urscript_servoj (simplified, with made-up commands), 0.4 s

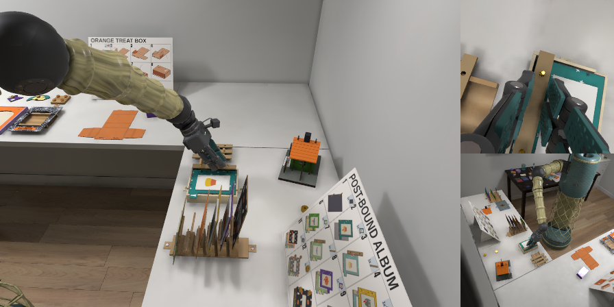R joints 102 19 36 72 84 48 103, 975 -260 938, 37 -32 -87, -66 -75 0, 19. Torso joints 814. Base. Camera 526 -903 1603, 48 61 -63, 78 -62 -1
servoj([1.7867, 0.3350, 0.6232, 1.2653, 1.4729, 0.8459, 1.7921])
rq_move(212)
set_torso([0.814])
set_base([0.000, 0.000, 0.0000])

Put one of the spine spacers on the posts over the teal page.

servoj([1.7741, 0.3309, 0.6219, 1.2559, 1.4684, 0.8402, 1.7961])
rq_move(234)
set_base([0.000, 0.000, 0.0001])
